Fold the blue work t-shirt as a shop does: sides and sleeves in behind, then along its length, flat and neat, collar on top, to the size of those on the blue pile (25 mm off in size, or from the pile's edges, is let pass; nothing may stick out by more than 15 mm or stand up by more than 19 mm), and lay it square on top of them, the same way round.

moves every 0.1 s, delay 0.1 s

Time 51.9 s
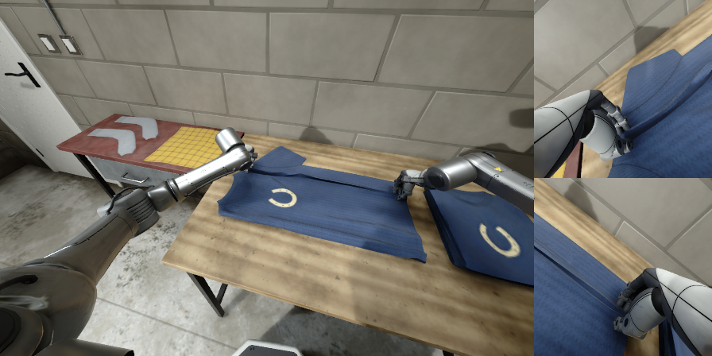C544 R627640375500600500525500597014t516535634i525566635m507565635r489559631e646572269 L481640414500600501475501403008t516464634i525441635m506441635r489436631e415599322 E507544

R498502495t500503500i500495500m500496500r500495500 L498503496t501497500i500505500m500505500r500504500
Rt500503501i500494500m500496501r500495500 L497503496t501496501i500505500m500505500r500504500
R499502496t500503501i500494500m500496501r500496500 Li500506499m500505500r500504500
Rt501504500i500494499m500495500 L498503498t501493500r500504500
Rt501506499i499493499m500494499 Lt501488496i498508497m500505497r500506500
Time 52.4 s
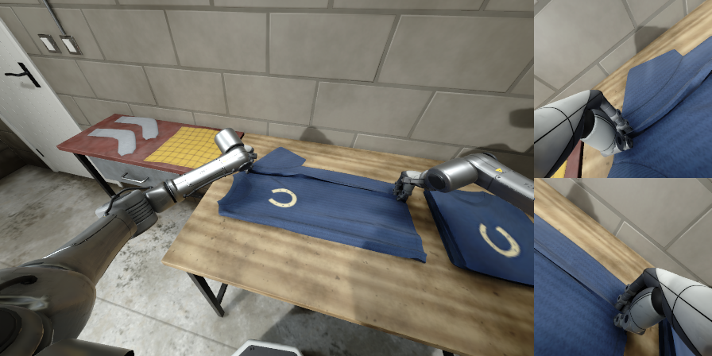C544 R626640374500600500525500597004t517539635i525559636m507559636r489552632e646572268 L480640413500600501475501403002t516464636i526445636m507445637r489443631e414600322 E507544

Rt501507500i499493499m500494500 Lt504470488i495516493m499510495r500506500
Rt500502500i499493499m500498500 Lt506456478i492525488m498515492
Rt501512497i498492498m499495498 Lt507453474i492527486m498516491
Rt504530488i496483493m499489495 L499503499t507453474
Rt506544477i493475488m498484492 Lt507452474
